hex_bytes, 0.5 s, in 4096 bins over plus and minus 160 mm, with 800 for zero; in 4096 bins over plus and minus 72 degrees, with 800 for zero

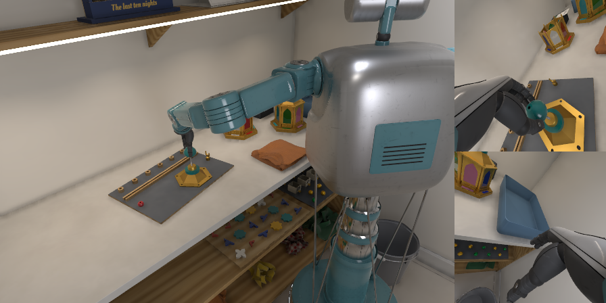R 662 591 1333, 0 100 0, -8 0 100, 96, tips 15 -12 123, 21 106 124, 4 106 125. L -178 598 1074, 2 100 2, 22 2 -97, 40, tips 15 -18 124, 22 -73 126, 4 -72 126. Base. Camera 733, -3 50 87, 100 6 0

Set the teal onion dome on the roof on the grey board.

8008008008008008000008008008008008008008008008007FB8099D6800800800BCE800800800800800800800800800800800800
